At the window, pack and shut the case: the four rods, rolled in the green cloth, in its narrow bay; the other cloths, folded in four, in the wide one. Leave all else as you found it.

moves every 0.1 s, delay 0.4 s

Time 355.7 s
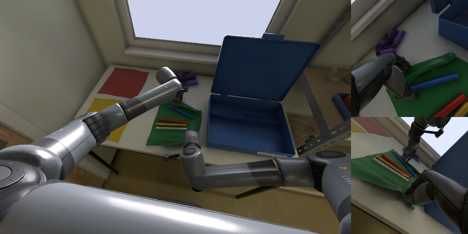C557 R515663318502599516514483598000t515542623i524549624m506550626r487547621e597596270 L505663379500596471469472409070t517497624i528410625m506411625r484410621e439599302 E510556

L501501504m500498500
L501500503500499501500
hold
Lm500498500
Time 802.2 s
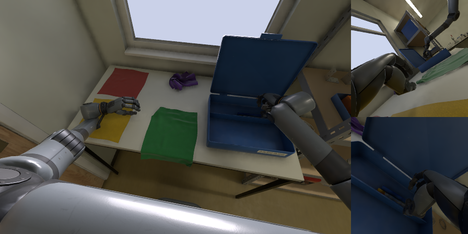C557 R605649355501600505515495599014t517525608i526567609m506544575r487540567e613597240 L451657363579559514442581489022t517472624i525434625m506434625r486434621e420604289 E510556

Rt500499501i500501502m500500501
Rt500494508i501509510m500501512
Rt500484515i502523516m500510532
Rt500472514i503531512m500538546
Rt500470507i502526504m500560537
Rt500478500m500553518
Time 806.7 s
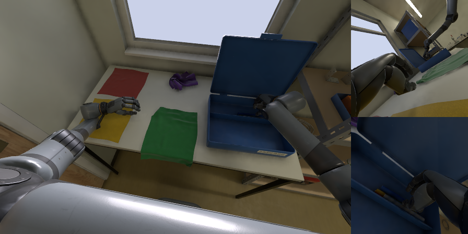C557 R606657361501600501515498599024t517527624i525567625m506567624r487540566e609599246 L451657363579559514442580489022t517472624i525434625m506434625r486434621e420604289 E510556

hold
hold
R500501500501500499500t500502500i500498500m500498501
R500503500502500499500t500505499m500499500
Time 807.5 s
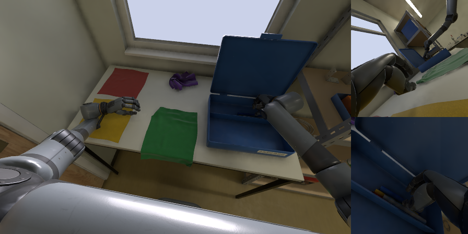C557 R606658362500600502515498599023t517527624i525567625m506567624r487540566e608599248 L451657363579559514442581489022t517472624i525434625m506434625r486434621e420604289 E510556

R500505500503500499500
R500503500
R500502500501500500500
hold
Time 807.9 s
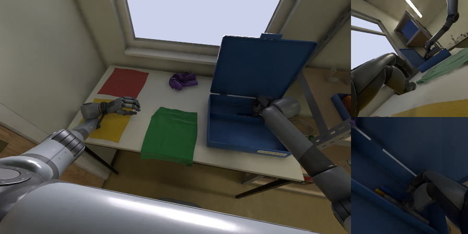C557 R606661362501600508515492599019t517529624i525565625m506565625r487540566e607601246 L451657363579559514442581489022t517472624i525434625m506434625r486434621e420604289 E510556

hold
hold
hold
Rt500498500
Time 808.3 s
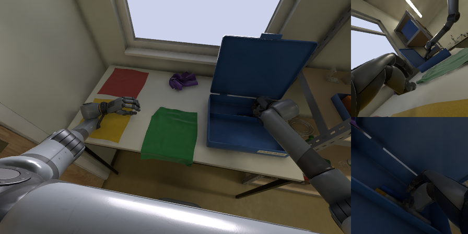C557 R606663363502599510515490598019t517529623i525565625m506565625r487540566e606602245 L451657363579559514442581489022t517472624i525434625m506434625r486434621e421604289 E510556

R500501500
R500502500
R500502500
R500503500t499497501
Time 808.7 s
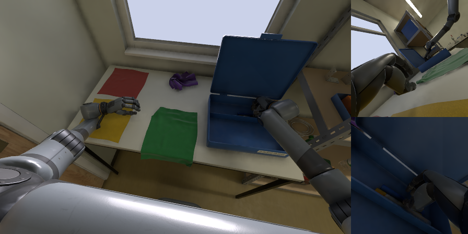C557 R606663363502599510515490598019t517530623i525565625m506565625r487540566e606602245 L451657363579559514442581489022t517472624i525434625m506434625r486434621e420604289 E510556

R500504500
R500504500t499496501
R500504500
R501504500t500494501
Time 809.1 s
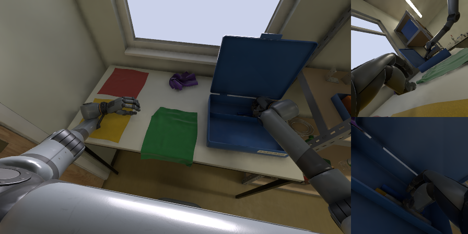C557 R606663363502599510515490598018t517530623i525565625m506565625r487540566e606602246 L451657363579559514442581489022t517472624i525434625m506434625r486434621e421604289 E510556

R501504500
R500503501
R500503501t499493501
R500504501
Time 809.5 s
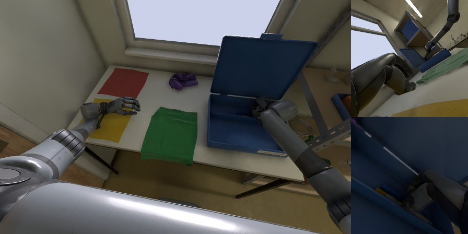C557 R606664363502599510515490598017t517531623i525565625m506565625r487540566e605603246 L451657363579559514442581489022t517472624i525434625m506434625r486434621e421604289 E510556

R500505501
R500505500
R500500499
R500500498
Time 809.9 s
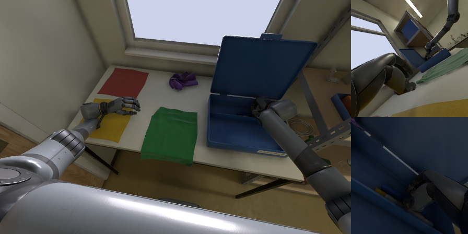C557 R606664364502599510515490598019t517530623i525565625m506565625r487540566e605603247 L451657363579559514442581490022t517472624i525434625m506434625r486434621e421604289 E510556

Rt500495501
Rt500496501
hold
hold
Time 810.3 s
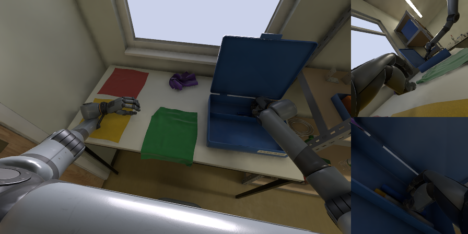C557 R606664364502599510515490598021t516527624i525565625m506565625r487540566e605603247 L451657363579559514442581489022t517472624i525434625m506434625r486434621e421604289 E510556

R500502498
Rt500496501
R501503499
hold
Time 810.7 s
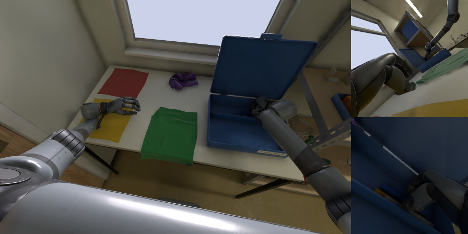C557 R606664364502599510515490598020t517528624i525565625m506565625r487540566e605603247 L451657363579559514442581489022t517472624i525434625m506434625r486434621e421604289 E510556

R500504500
R500505501
R500505501
R500505500
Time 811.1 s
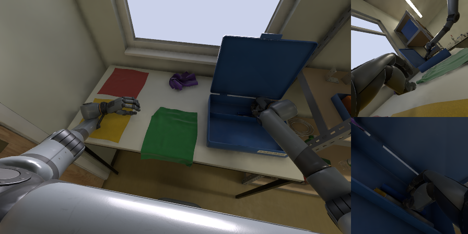C557 R606665364502599510515490598020t517529624i525565625m506565625r487540566e605603247 L451657363579559514442581489022t517472624i525434625m506434625r486434621e421604289 E510556

R500505500t499496500
R501506500499500500500
hold
R501504499499500500500
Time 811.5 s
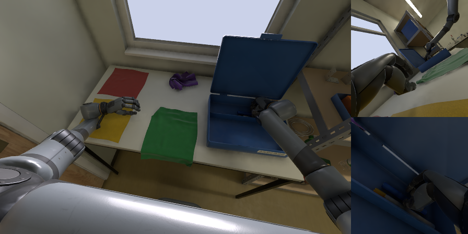C557 R606665365502599510515490598020t517528624i525565625m506565625r487540566e605603248 L451657363579559514442581489022t517472624i525434625m506434625r486434621e421604289 E510556

Rt499494501
hold
hold
Rt500494501
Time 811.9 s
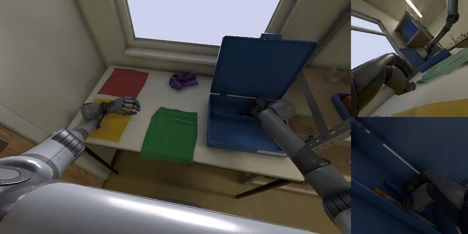C557 R606666365501600509515491598019t517529623i525565625m506565625r487540566e604603249 L451657363579559514442581489022t517472624i525434625m506434625r486434621e421604289 E510556

hold
Rt500493501
Rt500503501i500495500m500495500
R500502499499500500500t500504500
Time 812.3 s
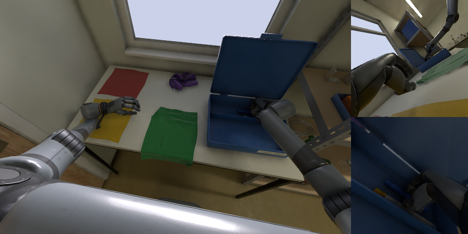C557 R606666365501600509515491598019t517529623i525565625m506565625r487540566e604603249 L451657363579559514442581489022t517472624i525434625m506434625r486434621e421604289 E510556

R500502499498501500500t500505500i499494500m500494500
R501501500498501501500t500501500m500501500
R501501501498501501500t500504499i500498499m500498499
R501501500498501500500t501509497i500497498m500496497r500500497
R500501500m500495498
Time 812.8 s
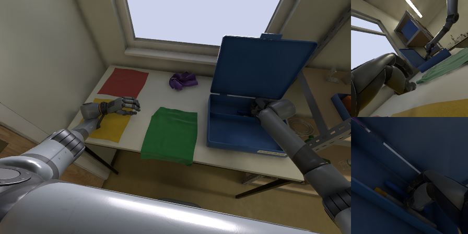C557 R606667365501600507515492599013t517532624i525562625m506561625r487540566e604603249 L451657363579559514442581490022t517472624i525434625m506434625r486434621e421604289 E510556

Ri500496499r500500497
Rt501508498r500500497
Rr500500497
R500501500
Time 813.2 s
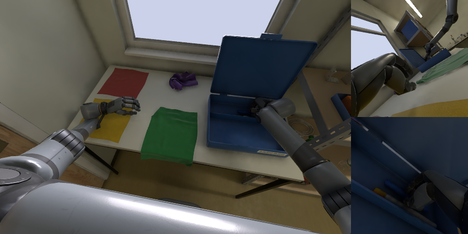C557 R607667365501600505517495599012t517533624i525561625m506561625r487540566e604602250 L451657363579559514442581489022t517472624i525434625m506434625r486434621e421604289 E510556

Rr500500497
R500502500
hold
Rr500501498
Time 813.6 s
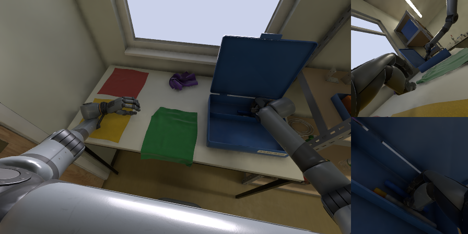C557 R606667365501600505517495599011t517533623i525561625m506561625r487540561e604602251 L451657363579559514442581489022t517472624i525434625m506434625r486434621e421604289 E510556

hold
R500501500
Rr500501499
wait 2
R500499500
hold
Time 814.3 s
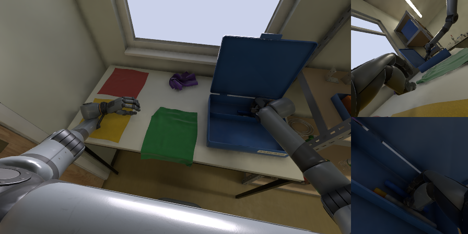C557 R606667365501600505517495599011t517533623i525561625m506561625r487542557e604602251 L451657363579559514442581490022t517472624i525434625m506434625r486434621e421604289 E510556

R500497501
R500494501
R500492500
R500493500
R500494500
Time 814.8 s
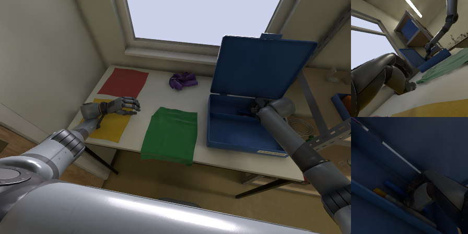C557 R606667364501600504517496599011t517533623i525561625m506561625r487542557e604602250 L451657363579559514442581489022t517472624i525434625m506434625r486434621e420604289 E510556

R500495500
hold
hold
hold
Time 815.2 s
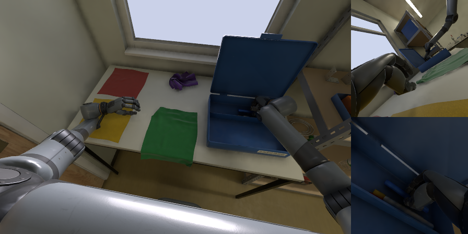C557 R606664365501600505517495598011t517533623i525561625m506561625r487542557e605602250 L451657363579559514442581489022t517472624i525434625m506434625r486434621e420604289 E510556

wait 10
R500494500
R499487499
R498479498
R496474496499500500500
R487474495
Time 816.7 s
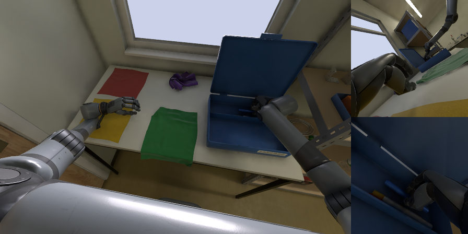C557 R606663365501600505517495599011t517533623i525561625m506561625r487542557e605601250 L451657363579559514442581489022t517472624i525434625m506434625r486434621e420604289 E510556

R477477494
R468482495
R464488496
R462493496
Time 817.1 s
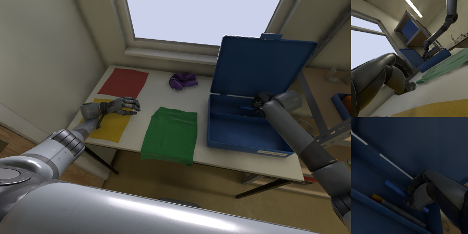C557 R605655364501600504517496599011t517533623i525561625m506560625r487542557e607600249 L451657363579559514442581489022t517472624i525434625m506434625r486434621e420604289 E510556

R461496496
R462498494
R462500492e491508502
R462500491e490507501
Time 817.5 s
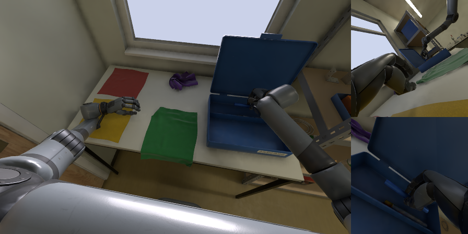C557 R593648362501600504517496599011t517533623i525561625m506560625r487542557e607601247 L451657363579559514442581489022t517472624i525434625m506434625r486434621e420604289 E510556

R462500491e488508502
R462500490
R463500489
R463500489
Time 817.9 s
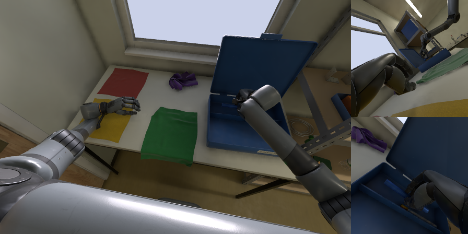C557 R576646359501600504517496598011t517533623i525561625m506560625r487542557e602605248 L451657363579559514442581490022t517472624i525434625m506434625r486434621e420604289 E510556

R463500488500501500500
R463499488
R463500487
R463500487e486506503
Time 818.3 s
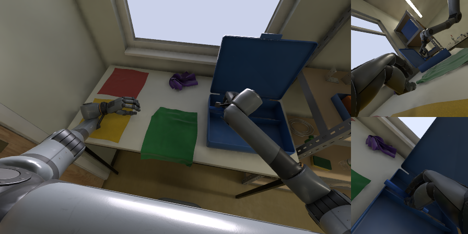C557 R560647355501600504517496598011t517533623i525561625m506560625r487542557e597609249 L451658363579559514442581489022t517472624i525434625m506434625r486434621e421604289 E510556

R463500487e486506504
R464500487e484506503
R464502485e483507502
R465504484i500495498r500501500
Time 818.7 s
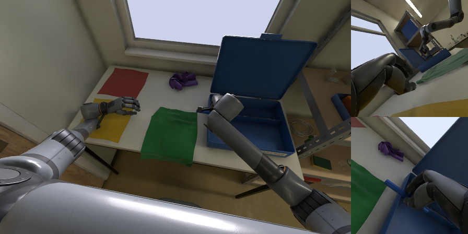C557 R544646350501600504518496598011t517533623i525561625m506560625r487542557e590613249 L451658363579559514442581489022t517472624i525434625m506434625r486434621e421604289 E510556

R465505484
R466507484
R466509484
R467512484
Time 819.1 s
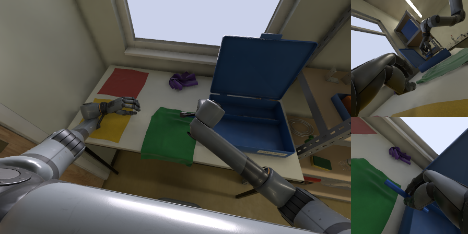C557 R528647344501600504518496598011t517533623i525561625m506560625r487542557e583615251 L451657363579559514442581490022t517472624i525434625m506434625r486434621e421604289 E510556

R468514484
R469516484e484503499
R471518484
R476520487
